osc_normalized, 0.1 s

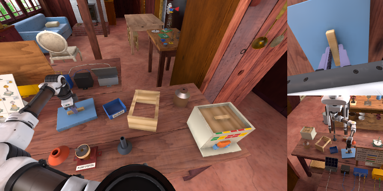R 753 326 42, 0 0 -100, 96 28 0, 19. Base. Camera 250 -14 599, 70 -12 -70, -17 -99 0

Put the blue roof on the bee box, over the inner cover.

[0.000, 0.000, 0.000, 0.000, 0.000, 0.000, 0.76, 0.000, 0.000, 0.000]
